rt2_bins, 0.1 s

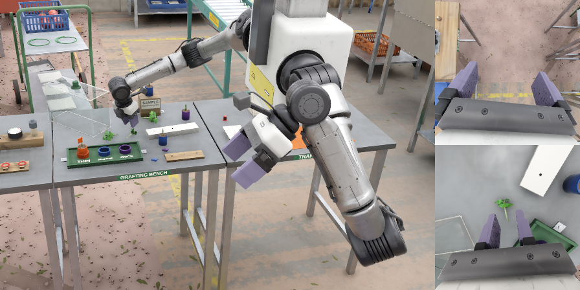R 418 -569 75, -24 -22 -95, -68 73 0, 30. L 301 482 528, 70 -1 -71, -9 -99 -7, 94. Camera 548 1211 1020, -23 -83 -51, -97 24 5

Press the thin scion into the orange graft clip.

0 129 128 124 141 114 128 217 128 128 128 128 128 128 0
